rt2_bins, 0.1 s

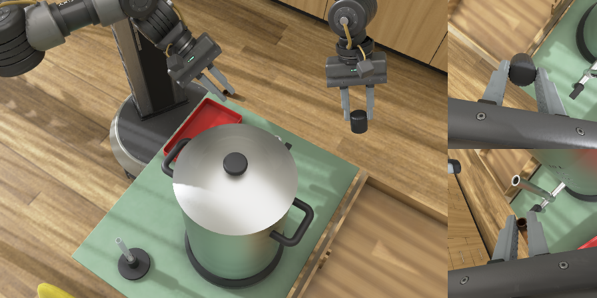R 563 6 332, 63 43 -65, 8 -86 -50, 13. L 740 222 342, 50 -3 -87, -53 -80 -28, 33. Camera 1101 -245 1108, -46 21 -86, 44 90 -2

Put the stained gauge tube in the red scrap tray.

0 123 124 118 132 139 120 235 128 128 128 128 128 128 200
